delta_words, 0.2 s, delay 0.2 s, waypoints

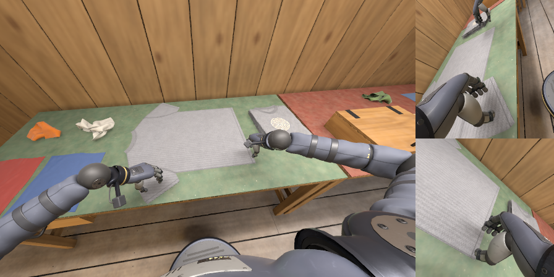R 218 555 418, 0 100 0, -14 0 99, 45, tips 15 17 124, 21 77 125, 4 78 125, -12 78 122, -27 80 109. L -230 555 242, 0 100 0, -74 0 -68, 45, tips 15 -17 124, 21 -77 125, 4 -77 125, -12 -78 122, -27 -80 109. Base. Head -12 48. Camera 1427, 0 74 67, 100 0 0

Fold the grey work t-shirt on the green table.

R right 4 down 41 away 1 tipaway 0 open 1t500500500i500500500m500499500r500500500l500500500 L right 5 down 41 near 3 cw 2 open 1t500500500i500500500m500499500r500500500l500500500 B500500500
